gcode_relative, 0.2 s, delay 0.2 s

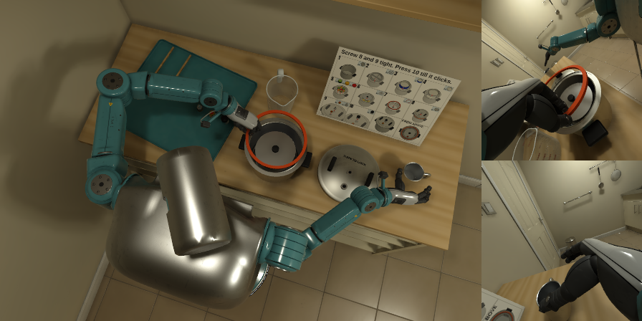R 422 -603 156, 84 -29 -45, -33 -94 0, 92, tips 15 -7 124, 21 101 125, 4 100 125. L 403 -20 213, 0 -7 -100, -1 100 -7, 3, tips 15 -35 124, 21 -53 126, 4 -54 125. Base. Camera -42 -202 1395, 27 14 -95, 32 -95 -5

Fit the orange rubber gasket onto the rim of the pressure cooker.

T1 G91 G1 X0.0 Y0.0 Z0.0 A0.0 B0.0 C0.0 S92.9
T2 G91 G1 X-2.7 Y1.0 Z-17.1 A0.5 B1.1 C0.0 S0.0
